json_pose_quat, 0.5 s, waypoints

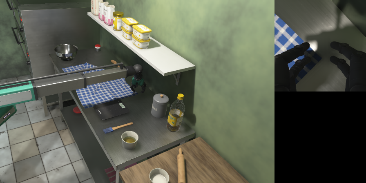R 793 797 37, 3 38 -93, 100 3 4, 43, tips 18 -30 147, 18 30 147, -18 30 146, -18 -30 147. Camera 1059 -688 1039, -15 81 -56, 97 24 9
{"arm": {"position": [0.793, 0.797, 0.037], "rotation": [0.123, -0.681, -0.707, -0.147], "gripper": 0.043, "thumb": [0.018, -0.030, 0.147], "index": [0.018, 0.030, 0.147], "middle": [-0.018, 0.030, 0.146], "ring": [-0.018, -0.030, 0.147]}}

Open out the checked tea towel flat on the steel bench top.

{"arm": {"position": [0.726, 0.797, 0.079], "rotation": [0.278, -0.595, -0.725, -0.207], "gripper": 0.044}}
